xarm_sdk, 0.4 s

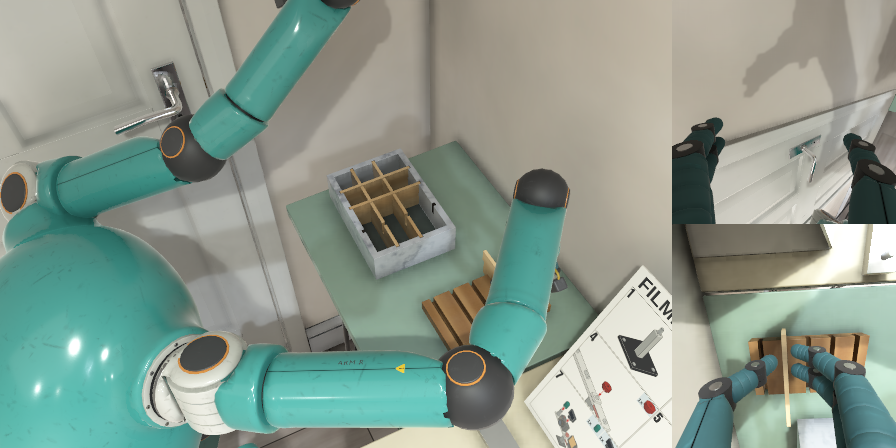R 572 -371 83, 0 0 -100, -94 34 0, 14, tips 0 -16 145, 12 15 147, -12 15 146. L 529 103 440, 13 81 -57, -20 -54 -82, 126, tips 0 75 145, 12 -74 147, -12 -74 147. Base. Camera -13 -714 1047, 38 53 -76, 73 -67 -11
right.set_servo_cartesian([571.8, -371.3, 82.9, 179.7, 0.2, -109.9])
right.set_gripper_position(93)
right.move_thumb(0.0, -15.7, 145.4)
right.move_index(11.5, 15.4, 147.1)
right.move_middle(-11.5, 15.0, 146.3)
left.set_servo_cartesian([528.9, 102.5, 439.7, -124.6, 5.1, -12.9])
left.set_gripper_position(850)
left.move_thumb(0.0, 75.1, 145.4)
left.move_index(11.5, -74.1, 146.5)
left.move_middle(-11.5, -74.1, 146.5)
base.move(0.0, 0.0, 0.0)

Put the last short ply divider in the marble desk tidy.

right.set_servo_cartesian([571.4, -367.8, 72.3, 179.7, 0.2, -109.8])
right.move_thumb(0.0, -15.4, 145.4)
right.move_index(11.5, 14.7, 147.1)
right.move_middle(-11.5, 14.7, 146.2)
left.set_servo_cartesian([529.1, 102.5, 439.3, -124.6, 5.2, -12.9])
base.move(-0.1, 0.1, 0.0)
